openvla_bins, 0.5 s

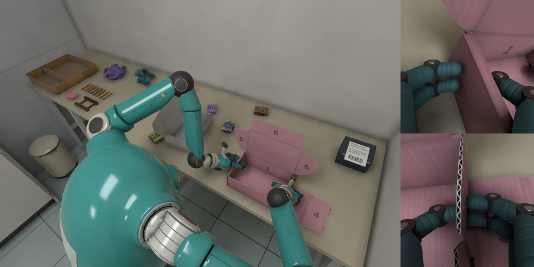R 360 233 905, 48 11 87, 78 41 -48, 0, tips 0 -11 129, 12 6 130, -12 5 130. L 189 129 993, 88 11 47, 42 29 -86, 12, tips 0 14 128, 12 -15 129, -12 -17 130. Base. Camera 855, -10 -70 -71

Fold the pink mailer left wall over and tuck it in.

128 128 128 128 128 128 0 128 128 128 128 128 128 128 128 128 129 137 138 128 128 128 1 128 130 129 128 126 129 128 126 129 128 128 128
